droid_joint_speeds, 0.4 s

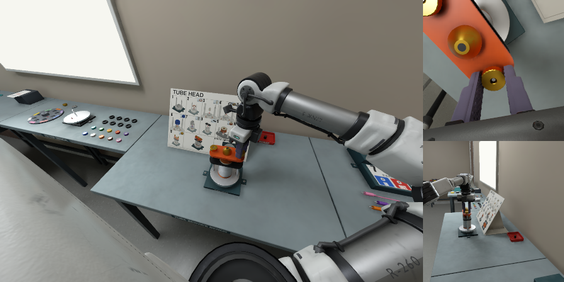R joints 50 111 -71 123 -63 94 -3, 591 108 182, 0 0 -100, 98 -18 0, 26. Torso joints 597. Base. Camera 243 39 545, 65 35 -68, 47 -88 0

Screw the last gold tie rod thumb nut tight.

[-0.01, 0.01, 0.00, -0.01, 0.00, 0.01, 2.05, 1.00, -0.002, 0.000, 0.000, 0.000]
